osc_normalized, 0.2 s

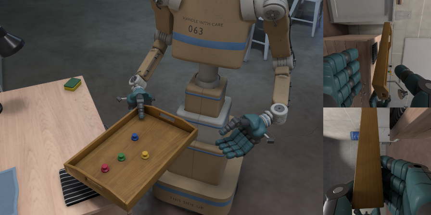R 338 -220 108, 87 48 -7, -6 -4 -100, 6, tips 0 -18 178, 43 13 184, 14 13 184, -14 13 184, -43 13 184. L 378 182 139, 70 -68 -19, 14 -13 98, 79, tips 0 54 180, 43 -51 183, 14 -51 183, -14 -51 183, -43 -51 183. Camera 1359 293 1035, -74 -30 -61, -37 93 0

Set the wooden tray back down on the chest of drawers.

[-0.110, -0.195, -0.006, -0.009, -0.003, -0.103, 1.00, 0.000, 0.000, 0.000, 0.000, 0.000, 0.000, 0.000, 0.000, 0.000, 0.000, 0.000, 0.000, 0.000, 0.000, 0.000, -0.055, 0.129, 0.035, 0.000, 0.000, 0.000, -0.02, 0.000, 0.000, 0.000, 0.000, 0.000, 0.000, 0.000, 0.000, 0.000, 0.000, 0.000, 0.000, 0.000, 0.000, 0.000]
